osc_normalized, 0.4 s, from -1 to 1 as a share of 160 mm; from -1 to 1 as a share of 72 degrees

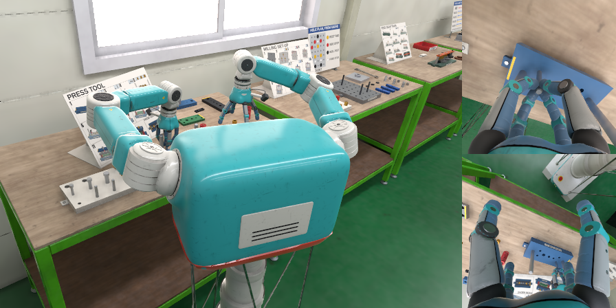R 404 -111 227, 0 0 -100, 0 100 0, 126, tips 0 -73 123, 72 0 123, 0 72 123, -72 0 123. L 528 133 89, 3 6 -100, 100 -1 3, 4, tips 0 10 123, 10 0 123, 0 -8 123, -8 0 123. Base. Camera -668 366 801, 78 -33 -53, -35 -93 7

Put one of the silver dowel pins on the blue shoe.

[0.000, 0.000, 0.000, 0.000, 0.000, 0.000, -1.00, 0.000, 0.000, 0.000, 0.000, 0.000, 0.000, 0.000, 0.000, 0.000, 0.000, 0.000, 0.000, 0.002, 0.000, -0.078, 0.000, 0.000, 0.000, 1.00, 0.006, -0.007, -0.005, 0.006, 0.003, 0.000, 0.000, 0.000, 0.006, -0.006, 0.000, 0.000, 0.000, 0.000, 0.000]
